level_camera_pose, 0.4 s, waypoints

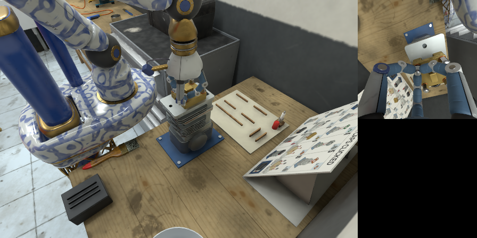R 2 367 419, 0 100 1, 25 -1 97, 10, tips 0 -13 131, 12 6 132, -11 6 132. Base. Camera 622, -3 73 68, 100 4 0
R500592355500600501525499597010t500500500i500500500m500500500 B500500500

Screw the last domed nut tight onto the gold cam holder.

R500592354500600501592500538000t500504498i492496494m508495494
